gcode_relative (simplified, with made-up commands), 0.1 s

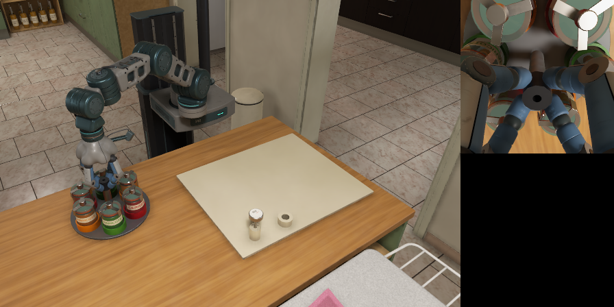R 455 -494 118, 0 0 -100, 61 -79 0, 23, tips 0 -21 156, 21 0 156, 0 21 157, -21 0 156. Base. Camera 1382 -676 847, -67 46 -58, 56 83 0

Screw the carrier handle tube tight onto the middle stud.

G91 G1 X0.0 Y0.0 Z0.0 A0.0 B0.0 C-11.6 S8.6
M100 (ring) 0.0 -0.5 0.9
